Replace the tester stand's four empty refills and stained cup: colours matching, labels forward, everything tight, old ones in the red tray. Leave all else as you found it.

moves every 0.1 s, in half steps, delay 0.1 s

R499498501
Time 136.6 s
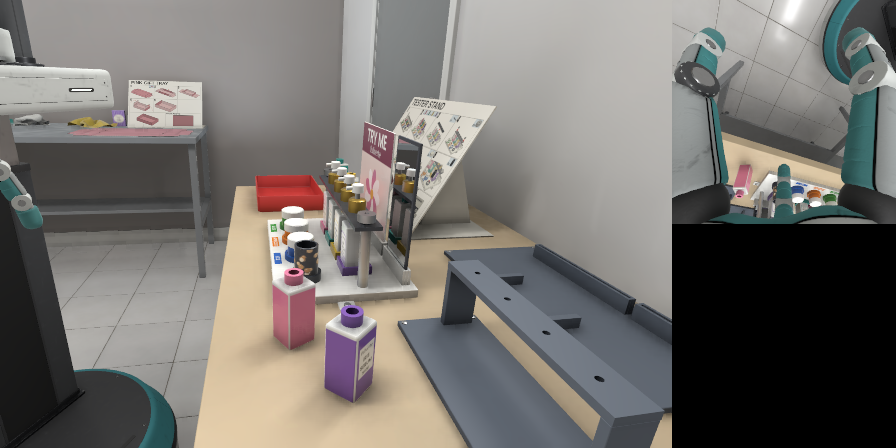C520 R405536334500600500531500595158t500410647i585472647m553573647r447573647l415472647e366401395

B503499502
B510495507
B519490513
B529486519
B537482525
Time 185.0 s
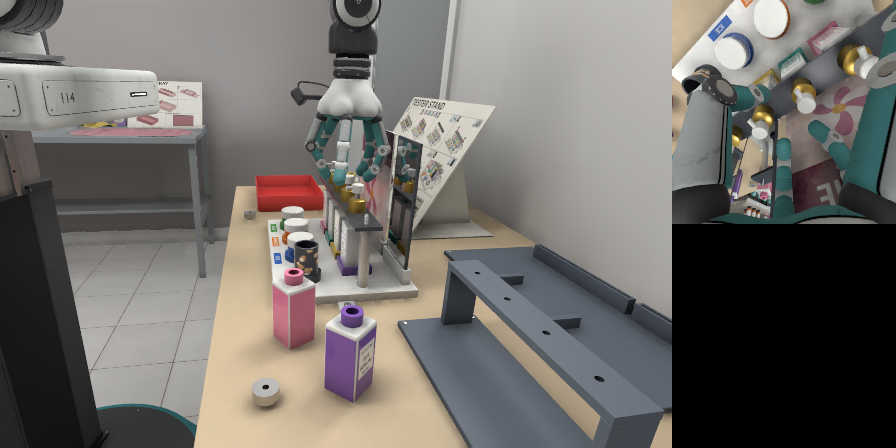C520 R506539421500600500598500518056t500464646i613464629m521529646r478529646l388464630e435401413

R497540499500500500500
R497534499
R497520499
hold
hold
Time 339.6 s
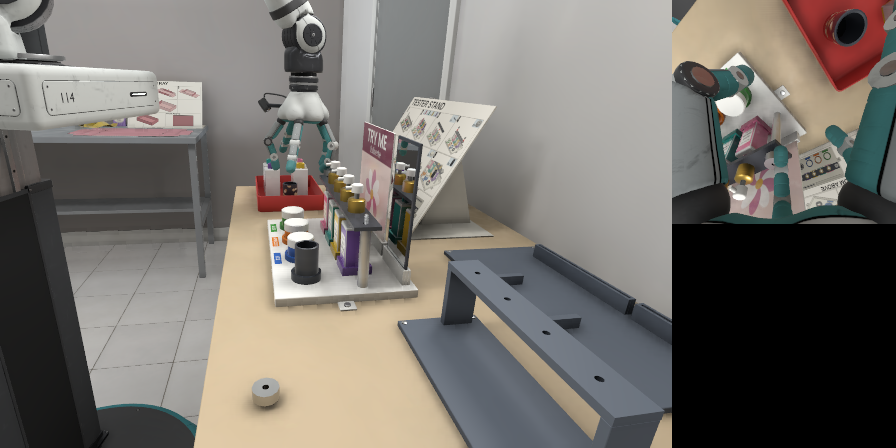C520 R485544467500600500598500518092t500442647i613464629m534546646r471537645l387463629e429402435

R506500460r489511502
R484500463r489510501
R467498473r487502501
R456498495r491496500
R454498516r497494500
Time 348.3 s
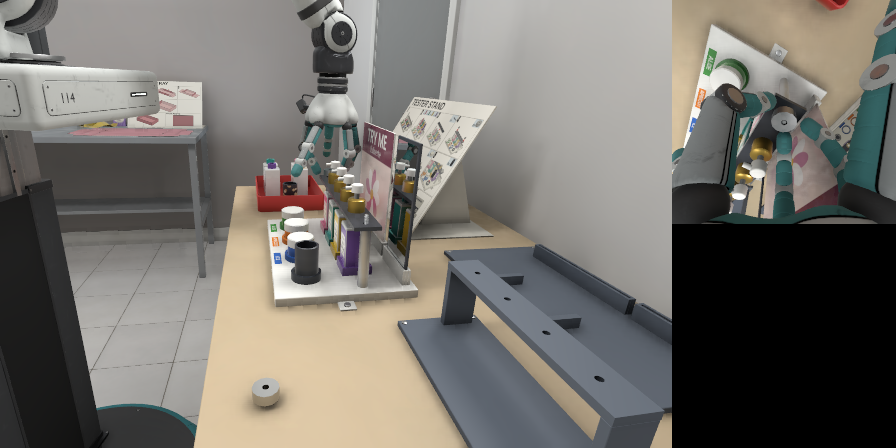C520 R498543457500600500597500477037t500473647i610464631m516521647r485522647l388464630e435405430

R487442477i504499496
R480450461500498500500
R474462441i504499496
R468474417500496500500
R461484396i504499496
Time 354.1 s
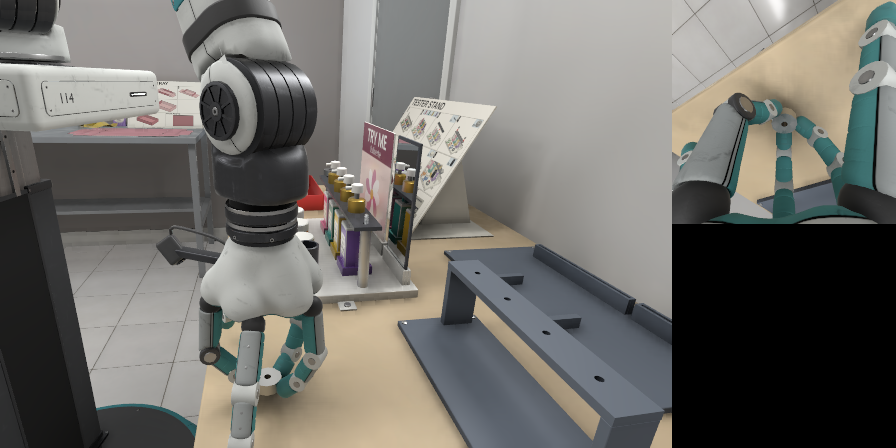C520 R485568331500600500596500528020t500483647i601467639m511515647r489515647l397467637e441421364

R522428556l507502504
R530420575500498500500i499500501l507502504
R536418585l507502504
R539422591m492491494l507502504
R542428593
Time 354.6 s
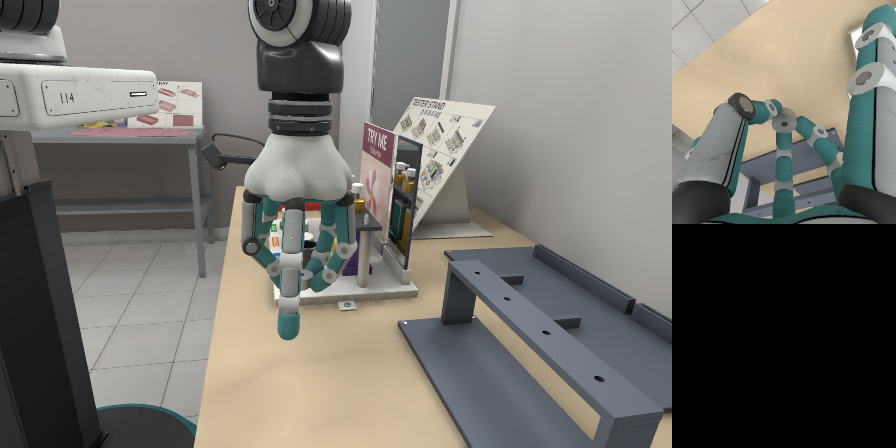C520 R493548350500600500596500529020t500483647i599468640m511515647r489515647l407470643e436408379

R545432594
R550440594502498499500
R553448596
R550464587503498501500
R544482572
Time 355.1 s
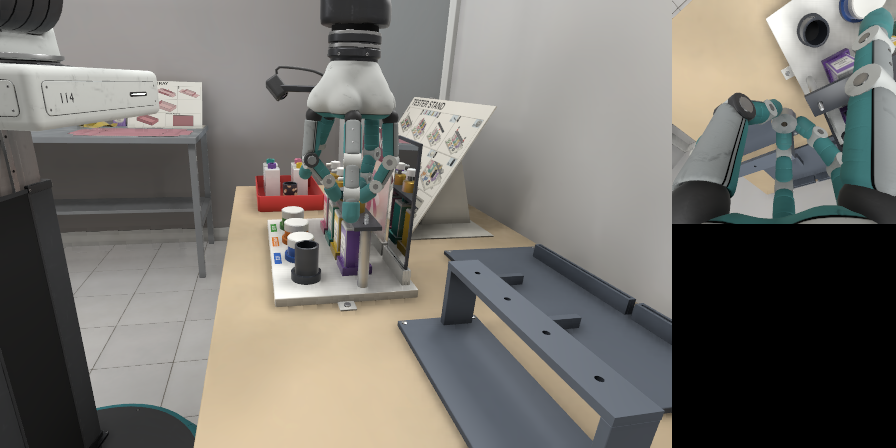C520 R506532376500600500595500530020t500483647i598468641m511515647r489515647l410471645e433401394

R531502547500498500500
R515518524
R504520507502498499500
hold
hold
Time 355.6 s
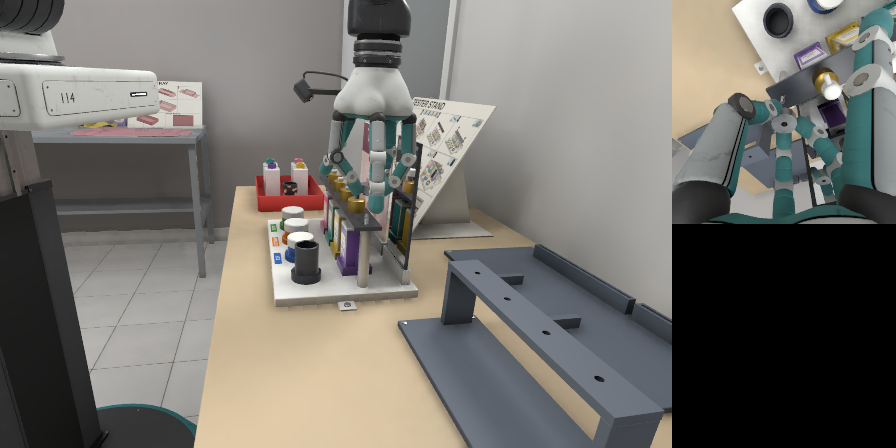C520 R512534385500600500595500532020t500483647i598468641m511515647r489515647l410471645e437403398

hold
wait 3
R496498497
hold
hold
hold
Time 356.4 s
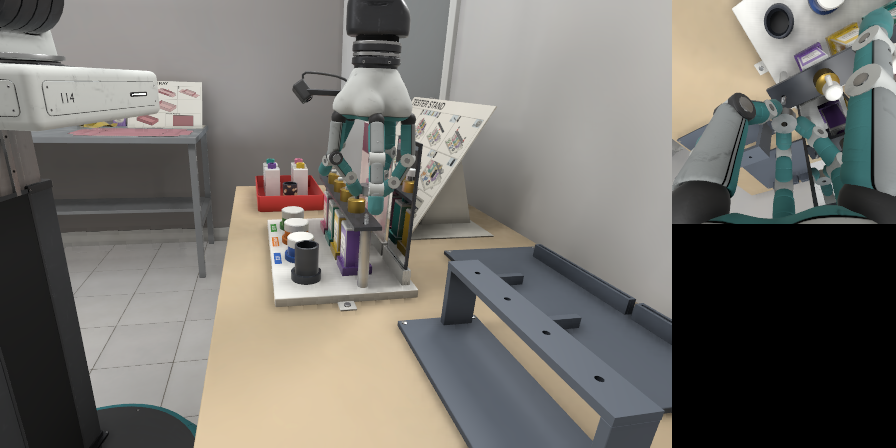C520 R512534385500600500595500532020t500483647i598468641m511515647r489515647l410471645e437403398

R499502498
R499506498
R496508497
R496508497
R497510499
R499510498
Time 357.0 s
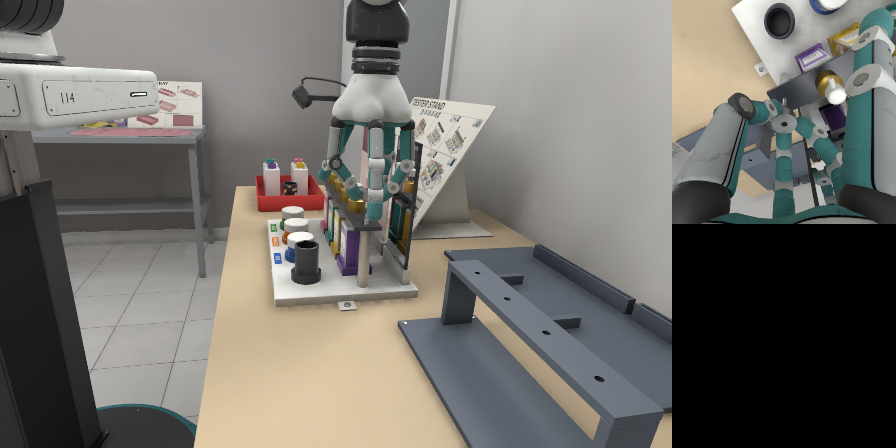C520 R512536385500600500595500532020t500483647i598468641m511515647r489515647l410471645e438404398

R499508498
R497508499
R497508499
R497508499
R499508498
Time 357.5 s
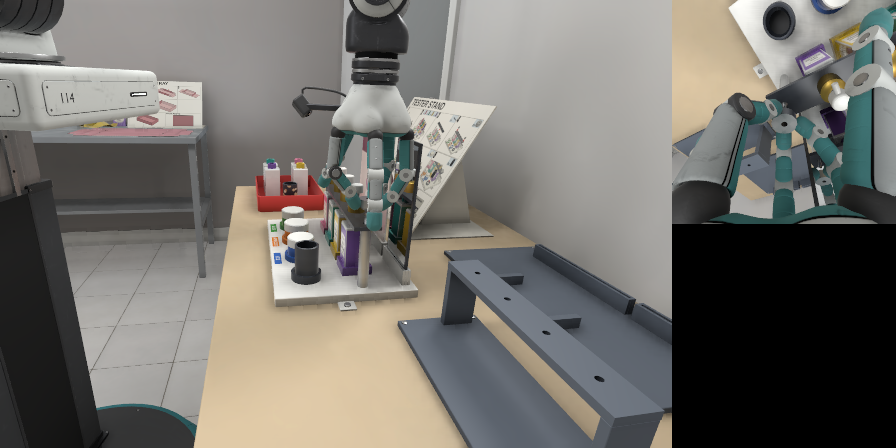C520 R512539385500600500595500532020t500483647i598468641m511515647r489515647l410471645e440406398

R497508499
R497506499
R497508499
R497508499
R499508498
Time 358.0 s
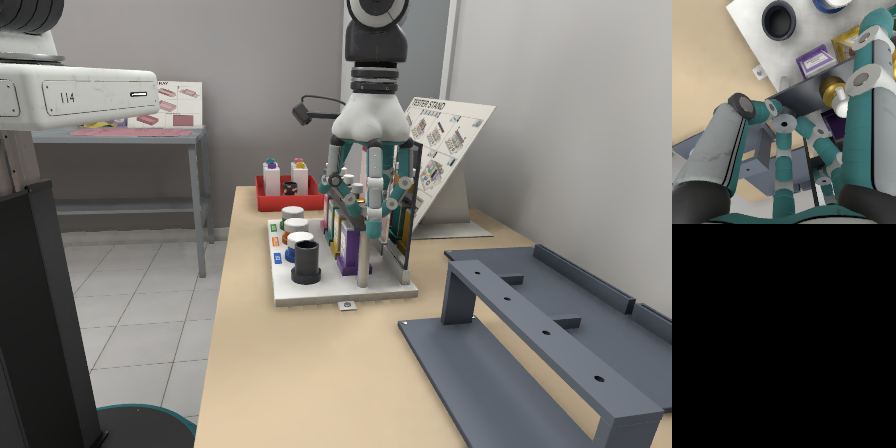C520 R512542385500600500595500532020t500483647i598468641m511515647r489515647l410471645e441407397

R499506498
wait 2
Rt500510495m493492495r506492495
R496500497t500504498i501500500m497497498r502497498
R495500496500502500500t500499500m500501500r500501500
R494498494
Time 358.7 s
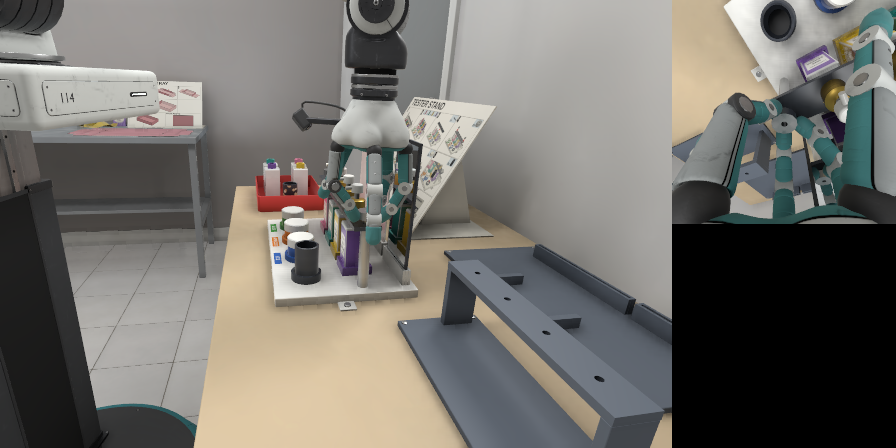C520 R512544385500600500595500532021t500483647i598468641m511515647r489516647l410471645e442407397

R491498491500502500500t500499500m500500499r499500500
R490500490500504500500t500499500i499500501m500500499r499500500
R487500489500506500500t500497500m500500499r498501500
R487500489t500493500i504499497m501502498r496505499l493498496
R486500487500504500500t500490500i508498494m501504498r494508499l487496492
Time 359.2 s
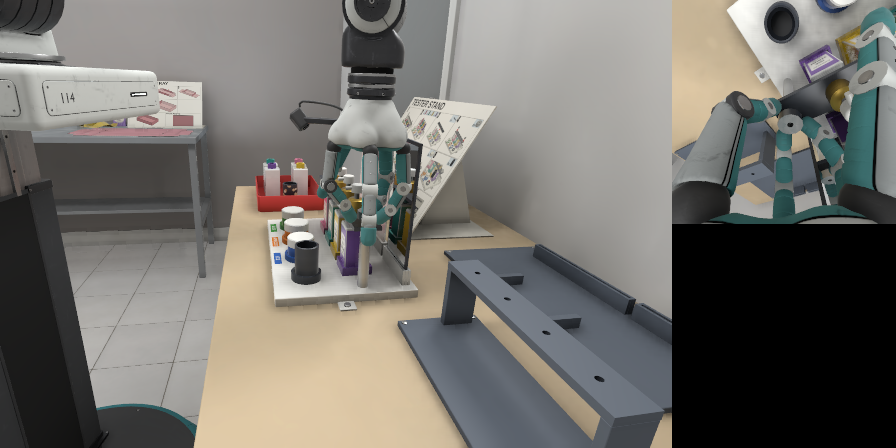C520 R510543383500600500596500529029t500481647i598468641m516521648r487518647l410471645e441407396

R486500487500506500500t500489500i507498495m502505497r494509500l484495490
R486500487t500488500i509497493m503506497r493509500l487496491
R486500487498504501500t500488500i508497493m504507497r494509500l489497492
R487500489498506501500t500488500i505498495m504508497r493509500l492497493
R487498489500506500500t500489500i504499496m505509497r493510500l494498495
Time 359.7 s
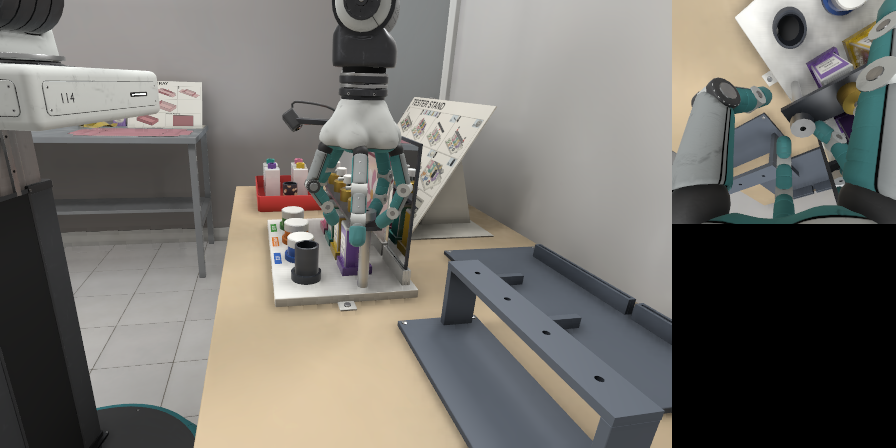C520 R508543380500600500597500525059t500465647i608465634m525534646r479529647l393465634e440406395

R489498488500504500500t500489500i504499496m505510498r493510500
R489498488500504500500t500489500i504499496m506511499r493510500
R489498488500506500500t500489500m507511499r493510500
R490496487500506500500t500491500m506510500
R497498479m503505501
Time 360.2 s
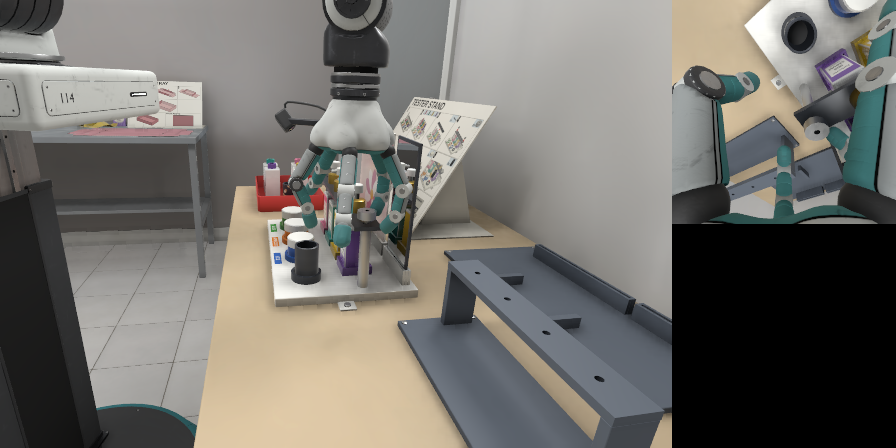C520 R505543377500600500598500520094t500448647i609465633m535549644r469542647l387463629e438405394

R501500470i506498494m499497503
R488500466m496494502r499501500
R470498466m496493502
R455498477i504499496m495490501
R452500492i504499496m496488501
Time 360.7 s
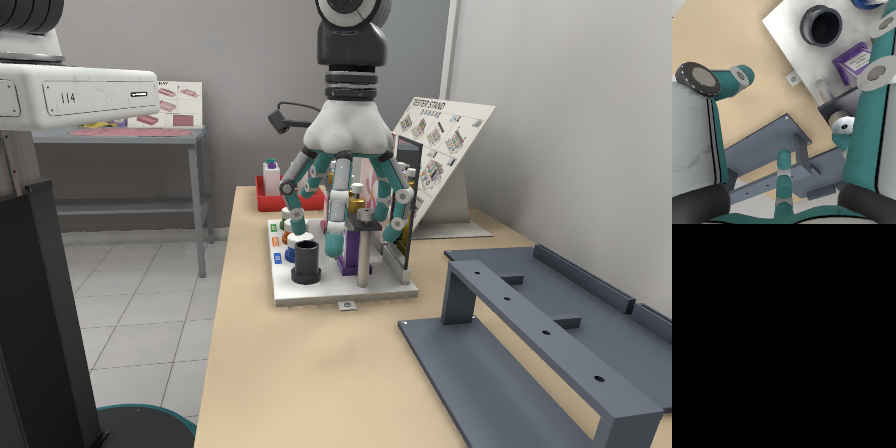C520 R503543370500600500598500518105t500442647i610464632m536556646r466547647l387463629e437405391

R467500518m498489500
R492498539500500500500m500497500
R513498543m501501500
R527498536m502503500
R536500519m504508501
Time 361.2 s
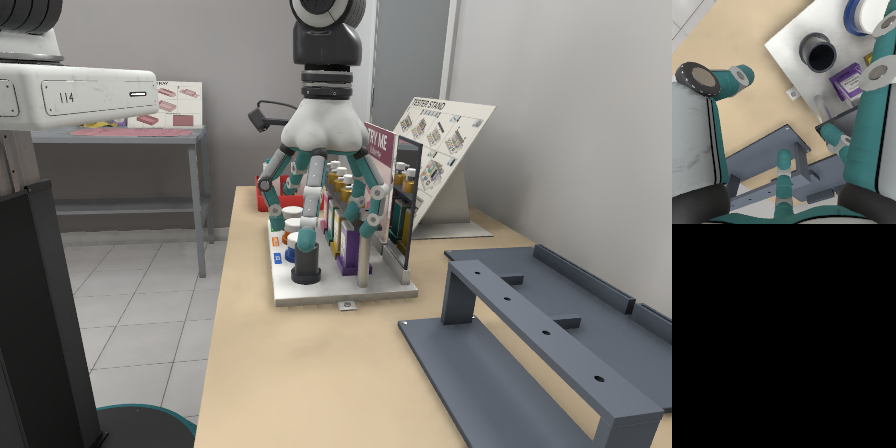C520 R498543375500600500598500518094t500442647i611464631m531540646r466547647l387463629e435402393

R537500498m504511501
R529498477m503512500
R516498464
R491500459m494505500
R469498460m491501500
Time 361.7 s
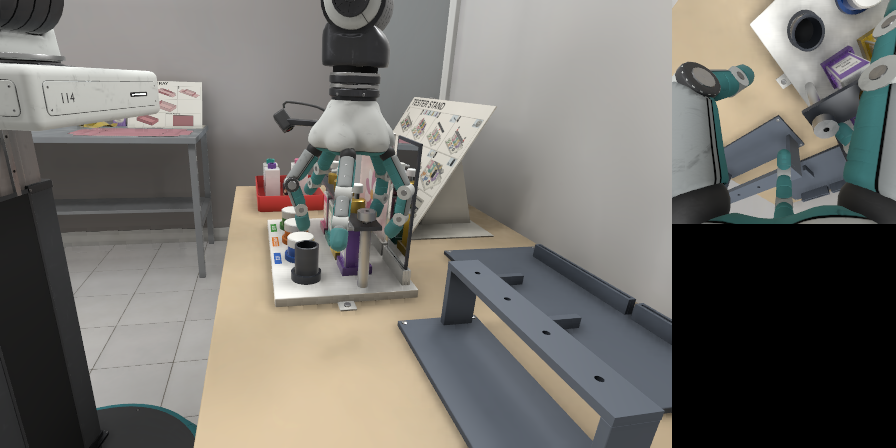C520 R505543375500600500598500519104t500442647i611464631m543549647r466547647l387463629e439406393

R455498472m488496500
R451498490m490489500
R466498517m494488501
R491500537m499492501
R514500542m503496501
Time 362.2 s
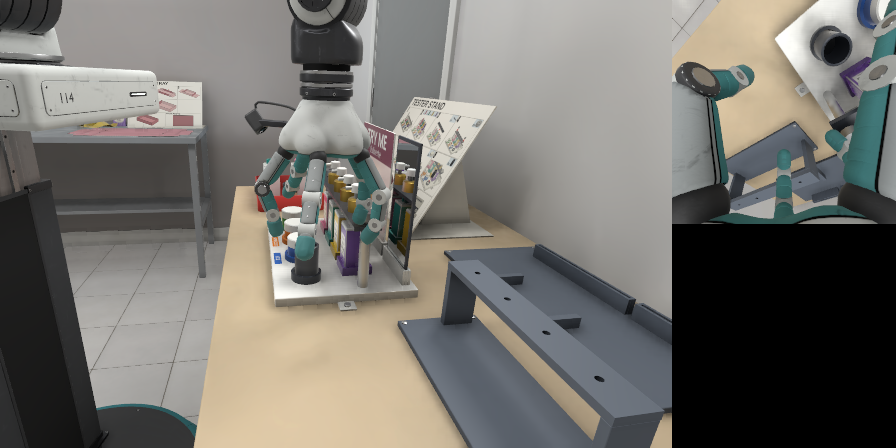C520 R497543369500600500598499518101t500442647i611464631m531552646r466547647l387463629e434403391

R526500538m505502501
R522500522m510508501
R511500508m508514501
Rm506513500
Rm503511500
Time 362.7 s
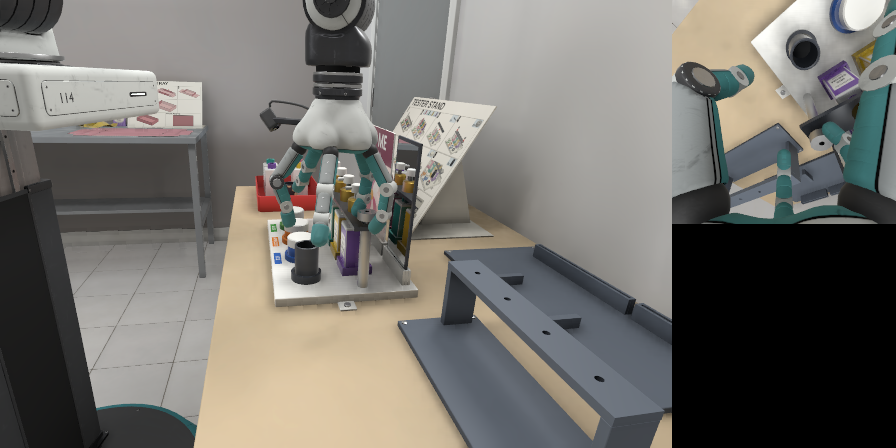C520 R500544378500600500598500519097t500442647i611464631m535542647r466547647l387463629e436403394

R501498497
R512498493m499504500
R525500488m498500500
R524500478m497497500
R510498469m496495500
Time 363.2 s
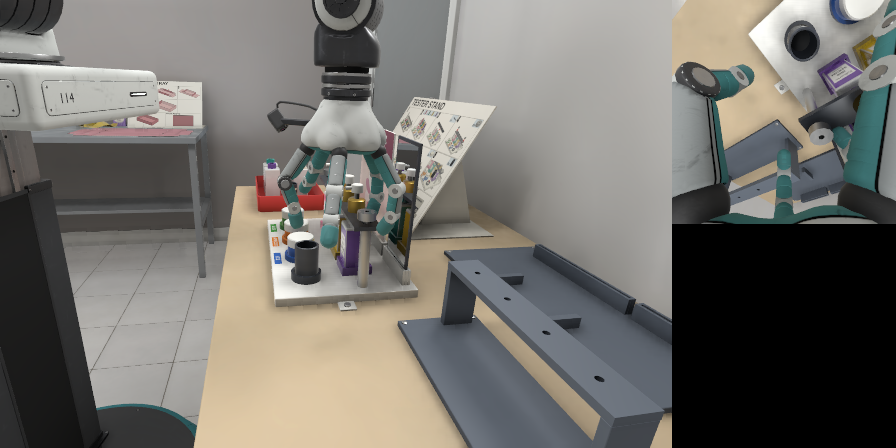C520 R504544377500600500598500518105t500442647i611464631m538553647r466547647l387463629e438405394

R489498463m497495500
R469498465m497494500
R455498477m497492500
R453498494m498490500
R468500520
